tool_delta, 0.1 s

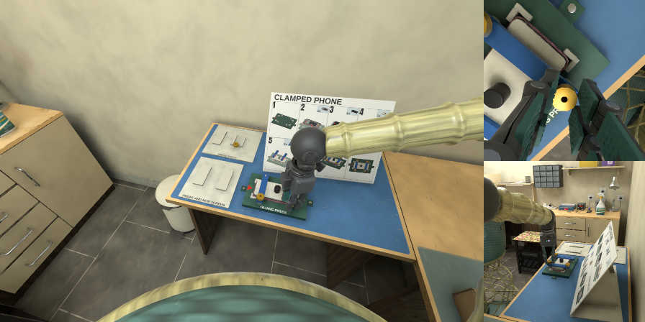R 158 553 365, 0 100 0, 18 0 -98, 22. Base. Head 0 46. Camera 622, 0 72 70, 100 0 0

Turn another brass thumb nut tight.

R500500500500500490490 B500500500
